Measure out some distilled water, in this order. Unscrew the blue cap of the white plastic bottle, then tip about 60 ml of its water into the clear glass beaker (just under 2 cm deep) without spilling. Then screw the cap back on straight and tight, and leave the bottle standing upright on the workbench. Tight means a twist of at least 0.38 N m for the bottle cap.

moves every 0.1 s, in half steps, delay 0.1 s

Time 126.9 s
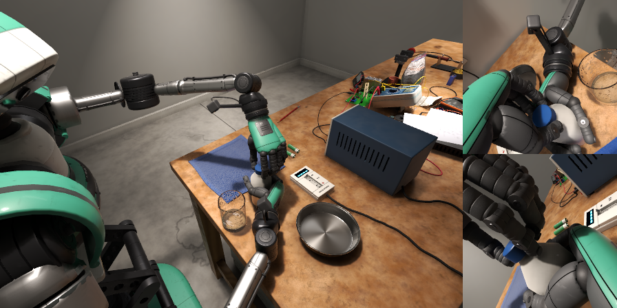C541 R503628377450505586586499550019t515516622i521555624m504544621r488552620l471567609e460623253 L506614368500600499464501593020t530471623i522430626m503440623r488441622l472439609e422576417

Rt499499500i500507500m499509501r500508501l500505500 Lt496506501i500496500m500492501r500493500l500493500
Rt499494501i500519501m499521503r500519502l499511500 Lt491512501i499492499m500485501r500486500l500489500
Rt500487501i500528500m499531503r499523502l500516499 Lt490515501i499488499m501478501r500482500l499484501
Rt501484501i500523500m499525502r500524501l500516500 Lt492516501i499486500m501480501r500486500l499480500
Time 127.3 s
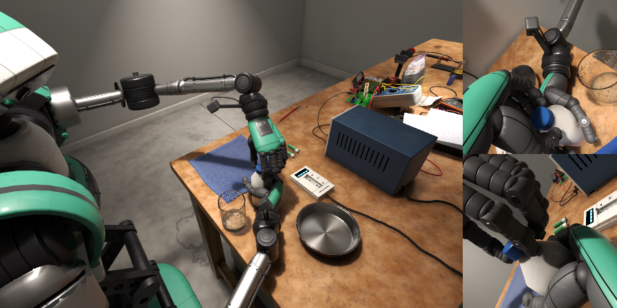C541 R503628377449505586586499551038t514511623i521569625m503560623r488567621l470576610e460623253 L506614367500600499465500593039t523480624i522424625m503427624r488429622l472429610e422576417

Rt501484501i500517501m501521502r500516501l501515498 Lt495517500i500484500m501484500r500481500l501483498
Rt500488500i500512501m502520501r500517500l502511497 Lt497517500i500484500m500486500r500481500l501486496
Rt500494500r500511499 Lt498517499i500487500m500485500r500480499l501490496
Rr500507499 Lt499514499i500491500m500487501r500485499l499487494
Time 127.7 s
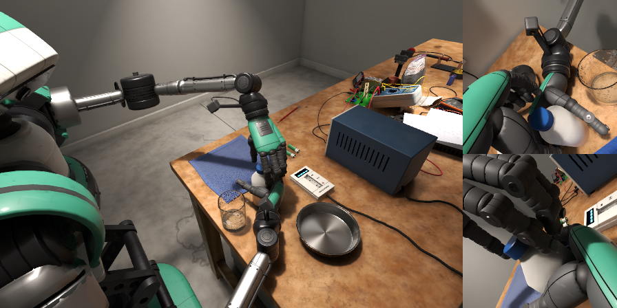C541 R503628377449505586586499551085t515492624i521593626m504591626r487592622l472593608e460623254 L506614367500600500464500593082t516501624i521403625m504405625r488405622l473408608e422576417

Li500493499m500492500l499490495
hold
hold
Ll500498499
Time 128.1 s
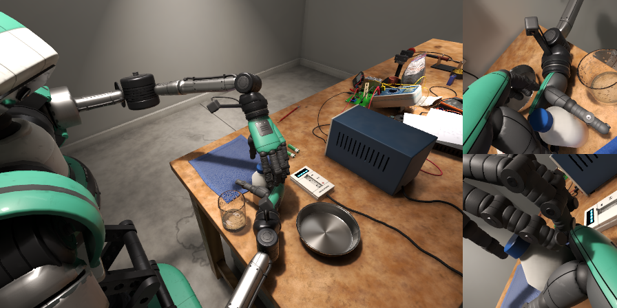C541 R503628377449505586586499551089t515491624i521595625m504595626r487596622l472595607e460623254 L506614367500600500464500593096t515512623i521395624m504394625r487393621l472397603e422576417

hold
hold
hold
hold
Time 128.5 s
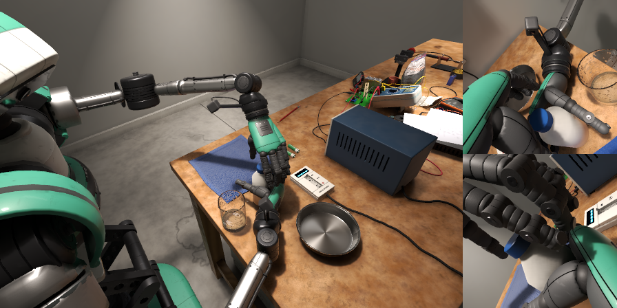C541 R503628377449505586586499551089t515491624i521595625m504595626r487596622l472595607e460623254 L506614367500600500464500593096t515512623i521394624m504394625r487393621l472396602e422576417

hold
Rt500501500
Rt500503500
Rt500504500
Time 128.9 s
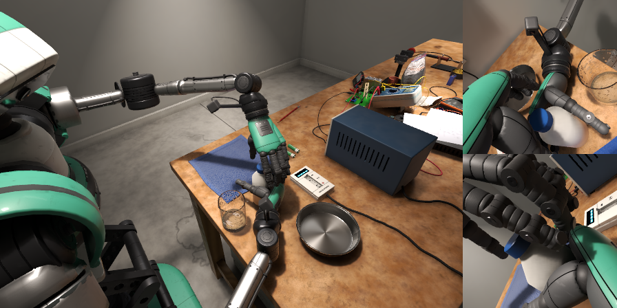C541 R503628377449505586586499551088t515492624i521595625m504595626r487596622l472595607e460623254 L506614367500600500464500593096t515512623i521394624m504394625r487393621l472396602e422576417

Rt500504500
Rt500504500
hold
Rt500501500 L500494500
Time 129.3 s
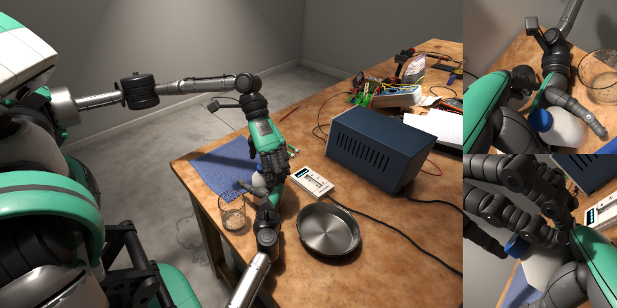C541 R503628377449505586586499551082t515498624i521595625m504595626r487596622l472595607e460623254 L506614367500600500464500593096t515512623i521394624m504394625r487393621l472396602e422576417

L500486500e500488502
L498472500e499480504
L495462503502498500500
L491452506500488500500
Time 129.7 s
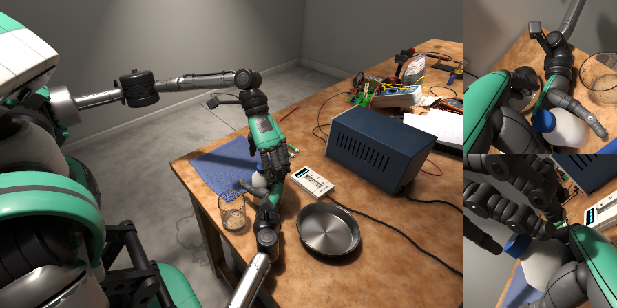C541 R503628377449505586586499551082t515498624i521595625m504595626r487596622l472595607e460623254 L506611368500600500464500593096t515512623i521394624m504394625r487393621l472396602e422574417

L490450510500476500500
L486450513500468500500
L481454516500464500500
L477458517500462500500
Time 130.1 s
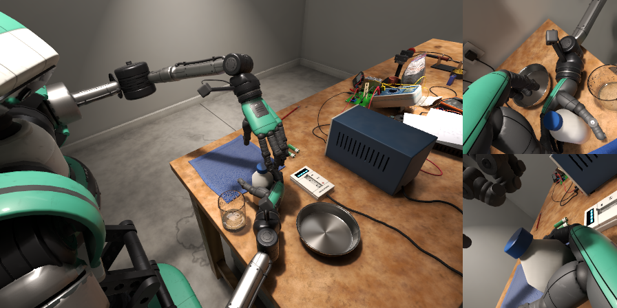C541 R503628377449505586586499551082t515498624i521595625m504595626r487596622l472595607e460623254 L504601370500600500449500586096t515512623i521394624m504394625r487393621l472396602e419570422

L474462520500462500500
L474466520500466500500e463472537
R500498500 L476472522500470500500e466474532
R502492498 L481480516500478500500e476480522
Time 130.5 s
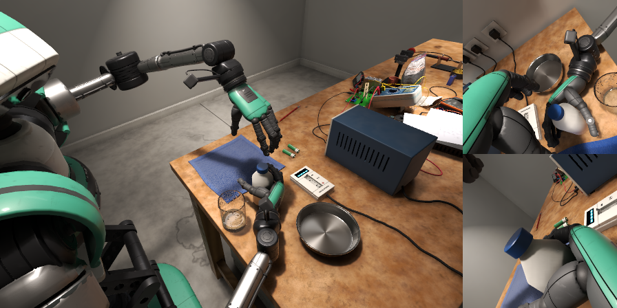C541 R503628377449505586586499551082t515498624i521595625m504595626r487596622l472595607e460623254 L499594374500600500430500571096t515512623i521394624m504394625r487393621l472396602e412565430

R505484493 L488490511498486500500
R512468481 L495494503
R518456471 L498498502500498500500
R526446460
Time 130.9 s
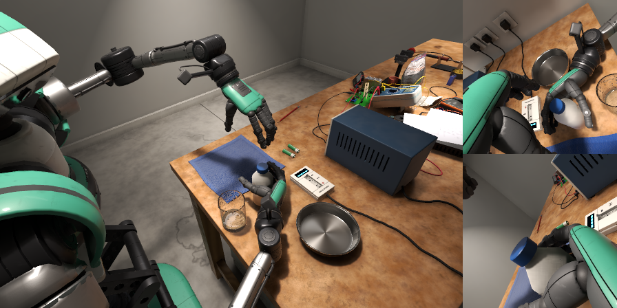C541 R505624375449505586586499551082t515498624i521595625m504595626r487596622l472595607e461621252 L497592376500600499424501564096t515512623i521394624m504394625r487393621l472396602e408563434

R530444451e513460465
R533446444e508460463
R537450443e503464467
R537456443e498470474
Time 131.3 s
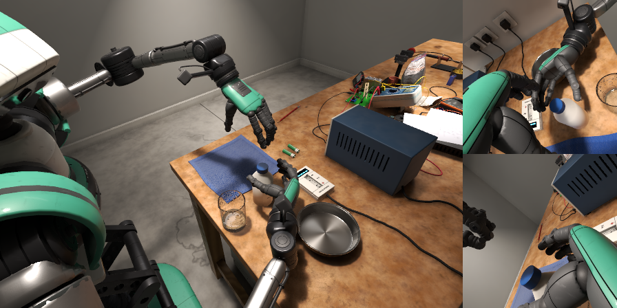C541 R511613365449505586586499551082t515498624i521595625m504595626r487596622l472595607e464613245 L497592376500600500423500564096t515512623i521394624m504394625r487393621l472396602e408563434

R537460445e497476478
R528472457
R518482471
R509490486
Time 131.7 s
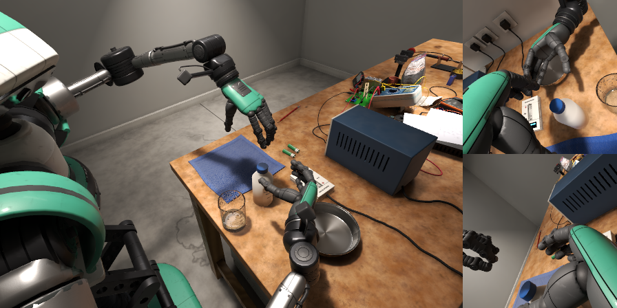C541 R517606355449505586586499551082t515498624i521595625m504595626r487596622l472595607e463608240 L497592376500600500424500564096t515512623i521394624m504394625r487393621l472396602e408563434

hold
hold
hold
hold
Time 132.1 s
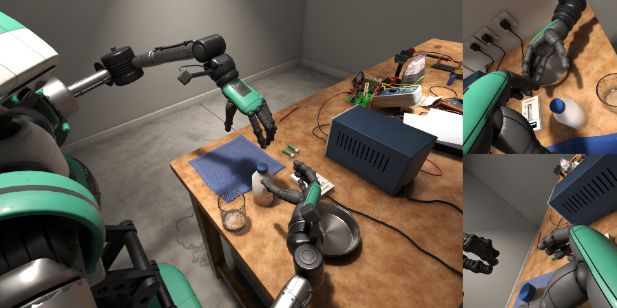C541 R518605354449505586586499552082t515498624i521595625m504595626r487596622l472595607e463607240 L497592376500600500424500564096t515512623i521394624m504394625r487393621l472396602e408562434

hold
hold
hold
hold
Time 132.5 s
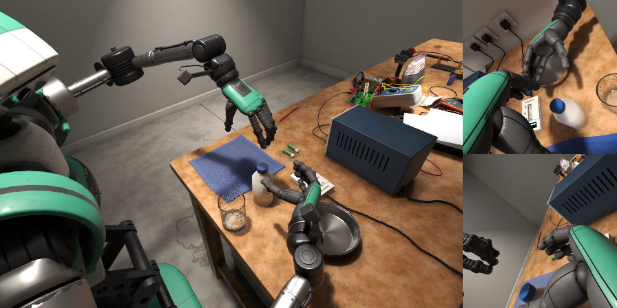C541 R518605354449505586586499552082t515498624i521595625m504595626r487596622l472595607e463607240 L497592376500600500424500564096t515512623i521394624m504394625r487393621l472396602e408562434

hold
hold
hold
hold
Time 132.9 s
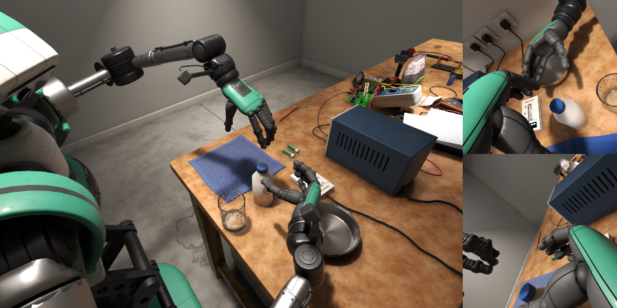C541 R518605354449505586586499552082t515498624i521595625m504595626r487596622l472595607e463608240 L497592376500600500424500564096t515512623i521394624m504394625r487393621l472396602e408562434

hold
hold
hold
hold
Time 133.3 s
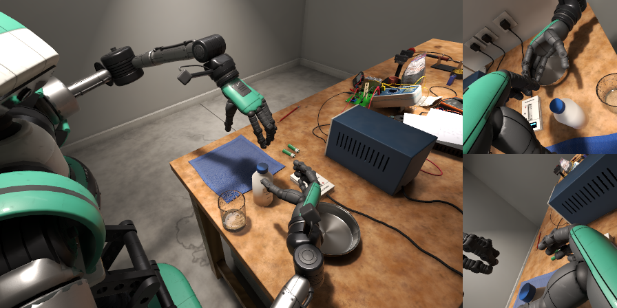C541 R518605354449505586586499552082t515498624i521595625m504595626r487596622l472595607e463608240 L497592376500600500424500564096t515512623i521394624m504394625r487393621l472396602e408562434

hold
hold
hold
hold
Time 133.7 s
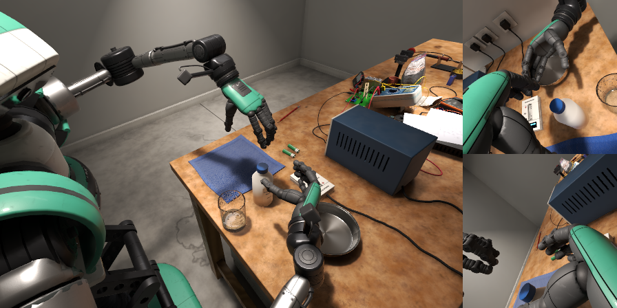C541 R518605354449505586586499552082t515498624i521595625m504595626r487596622l472595607e463608240 L497592376500600500424500564096t515512623i521394624m504394625r487393621l472396602e408562434

hold
hold
hold
hold
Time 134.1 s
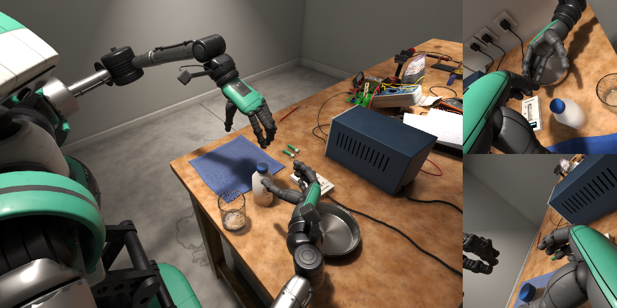C541 R518605354449505586586499552082t515498624i521595625m504595626r487596622l472595607e463608240 L497592376500600500424500564096t515512623i521394624m504394625r487393621l472396602e408562434

hold
hold
hold
hold
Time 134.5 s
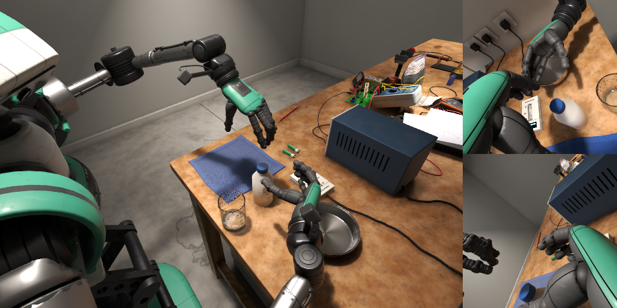C541 R518605354449505586586499552082t515498624i521595625m504595626r487596622l472595607e463608240 L497592376500600500424500564096t515512623i521394624m504394625r487393621l472396602e408562434

hold
hold
hold
hold
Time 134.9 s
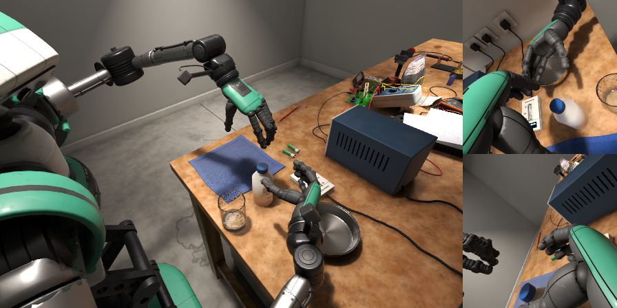C541 R518605354449505586586499552082t515498624i521595625m504595626r487596622l472595607e463608240 L497592376500600500424500564096t515512623i521394624m504394625r487393621l472396602e408562434

hold
hold
hold
hold
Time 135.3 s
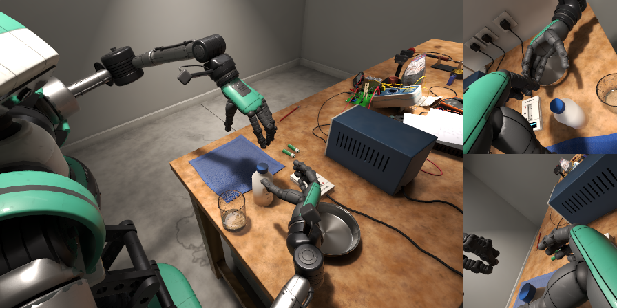C541 R518605354449505586586499552082t515498624i521595625m504595626r487596622l472595607e463608240 L497592376500600500424500564096t515512623i521394624m504394625r487393621l472396602e408562434

hold
hold
hold
hold
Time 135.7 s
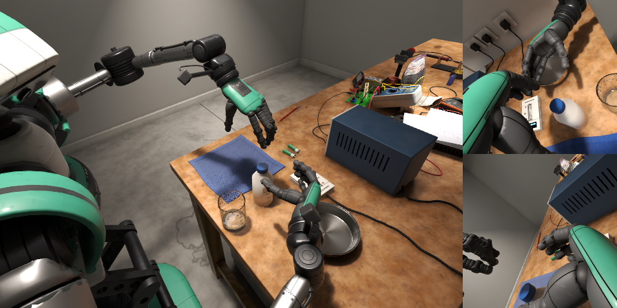C541 R518605354449505586586499552082t515498624i521595625m504595626r487596622l472595607e463608240 L497592376500600500424500564096t515512623i521394624m504394625r487393621l472396602e408562434

hold
hold
hold
hold
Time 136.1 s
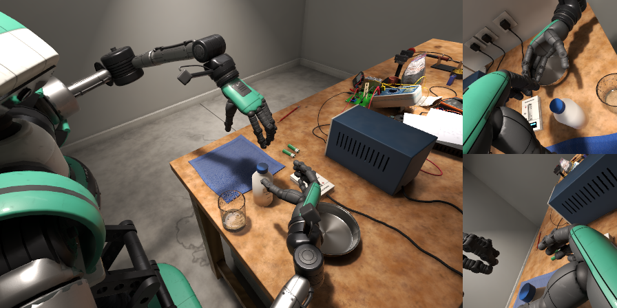C541 R518605354449505586586499552082t515498624i521595625m504595626r487596622l472595607e463608240 L497592376500600500424500564096t515512623i521394624m504394625r487393621l472396602e408562434

done
